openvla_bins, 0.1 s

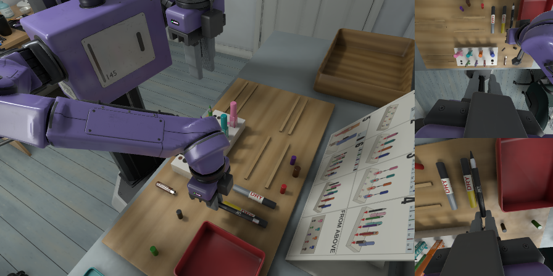R 16 146 585, 12 67 73, -47 69 -55, 11. L -11 -140 502, 7 66 74, -68 58 -45, 24. Base. Camera 610, -7 -66 -74

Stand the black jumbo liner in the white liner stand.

126 113 126 142 129 97 0 128 128 128 128 128 128 65 128 128 128
